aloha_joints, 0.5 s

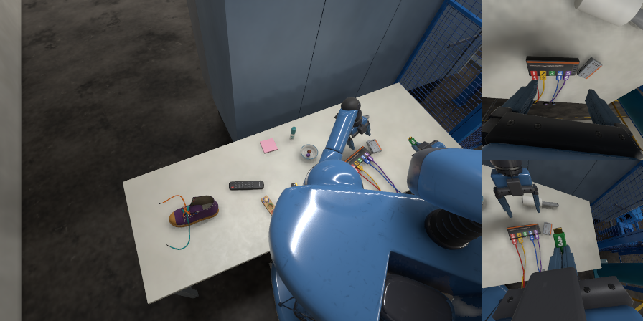R joints -17 17 139 -2 -108 -46, 530 -90 314, 72 18 -67, 64 -54 54, 6. L joints -2 35 76 30 -109 -110, 622 93 135, -2 -47 -88, 85 -48 23, 94. Torso joints 712. Base. Camera -251 298 1250, 44 22 -87, 39 -92 -4
[-0.033, 0.612, 1.332, 0.521, -1.904, -1.923, 1.00, -0.288, 0.290, 2.432, -0.033, -1.889, -0.799, 0.06, 0.712, 0.000, 0.000, 0.000]

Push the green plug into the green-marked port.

[-0.053, 0.715, 0.839, 0.455, -1.760, -1.982, 1.00, -0.335, 0.286, 2.088, -0.021, -1.903, -0.747, 0.00, 0.712, 0.000, 0.000, 0.000]
